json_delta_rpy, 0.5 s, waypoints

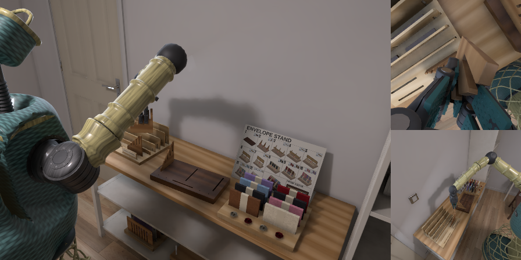R 787 41 1036, -2 1 -100, -87 -50 1, 6. Base. Camera -430 -869 1744, 80 39 -45, 45 -89 3

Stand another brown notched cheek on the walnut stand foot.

{"arm": {"position": {"x": -21.3, "y": -194.1, "z": 12.3}, "rotation": {"roll": 0.1, "pitch": 0.8, "yaw": 32.5}, "grip": 0.00}, "base": {"forward": 0.1, "left": 0.0, "turn_left": 0.0}}
